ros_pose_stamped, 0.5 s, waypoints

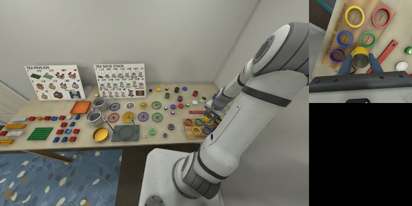R 428 -162 106, 0 -1 -100, 71 70 0, 42. Base. Head 8 51. Camera -1 161 731, 62 9 -78, 14 -99 0
pose: {position: {x: 0.4283, y: -0.1617, z: 0.1059}, orientation: {x: 0.384, y: 0.923, z: -0.002, w: 0.003}}
gripper: {position: 0.0425}
base: {forward: 0.0000, left: 0.0000, turn_left: 0.000}
head: {pan: 0.144, tilt: 0.893}

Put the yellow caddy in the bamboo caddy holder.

pose: {position: {x: 0.3516, y: -0.0980, z: 0.1065}, orientation: {x: 0.384, y: 0.923, z: -0.001, w: 0.001}}
gripper: {position: 0.0322}
base: {forward: -0.0003, left: 0.0000, turn_left: -0.001}
